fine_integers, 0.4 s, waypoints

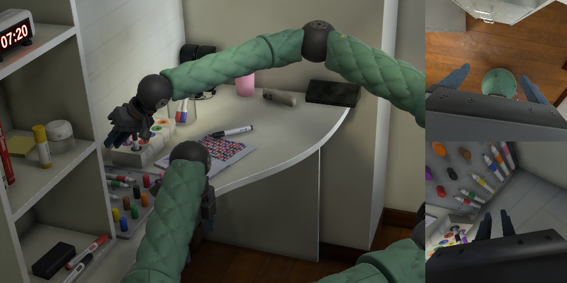R 987 -38 926, 63 16 -76, 32 84 44, 21. L 613 188 865, 0 0 -100, 0 -100 0, 110. Base. Camera 8 1191 1768, 42 -77 -49, -89 -45 -7
98691,-3823,92583,6120,24016,4388,2102,61342,18831,86507,-31409,-11,38,11000,0,0,0

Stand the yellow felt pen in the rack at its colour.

99953,-1291,82691,42,24450,783,2102,61333,18795,86532,-31413,-7,37,11000,2,6,3
